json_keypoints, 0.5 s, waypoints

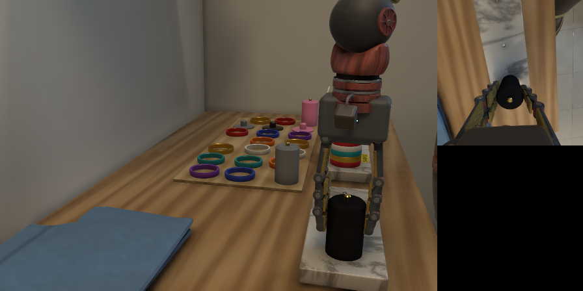R 433 395 87, 1 1 -100, -98 20 -1, 52. Base. Camera 505 1030 372, 17 -95 -27, -98 -18 -1
{"arm": {"points": [431.7, 393.9, 207.3, 468.1, 387.8, 87.6, 397.3, 402.1, 87.1]}, "base": [0.0, 0.0, 0.000]}

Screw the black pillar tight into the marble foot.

{"arm": {"points": [430.1, 393.6, 207.4, 476.4, 384.3, 87.6, 385.2, 404.0, 87.2]}, "base": [0.1, -0.2, 0.000]}
